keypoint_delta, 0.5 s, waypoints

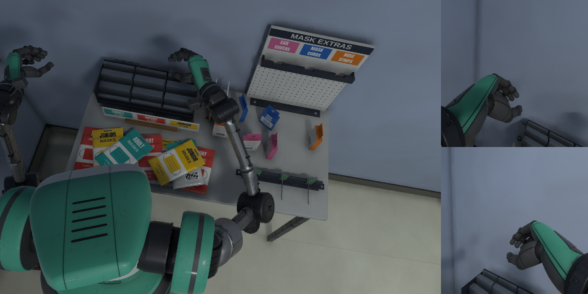R -30 869 638, -72 54 44, 2 -62 79, 18, tips 15 30 124, 21 63 125, 4 64 125, -12 65 122, -28 67 110. L -386 871 625, 52 55 65, 58 33 -74, 18, tips 15 -30 124, 21 -63 125, 4 -64 125, -12 -65 122, -28 -67 110. Base. Camera 2043, 12 91 40, 99 -13 0

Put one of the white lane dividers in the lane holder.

R529526528568555495524547484t500499500i500501500m500500500r500500500l500500500 L562562503440574434473565454t500501500i500499500m500500500r500500500l500500500 B500500500
